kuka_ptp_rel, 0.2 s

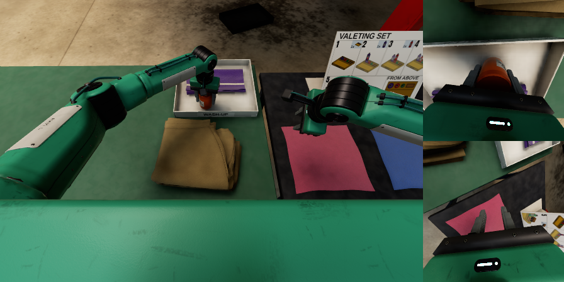R joints 56 64 -69 135 50 -85 -11, 475 -270 984, 40 -1 -92, 90 -18 40, 35. L joints 65 6 -80 53 66 -80 34, 703 25 819, 0 0 -100, 21 98 0, 59. Torso joints 705. Base. Head 0 60. Camera 122 -2 1479, 49 0 -87, 0 -100 0

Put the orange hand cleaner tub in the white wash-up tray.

L: GRIP(49.2)
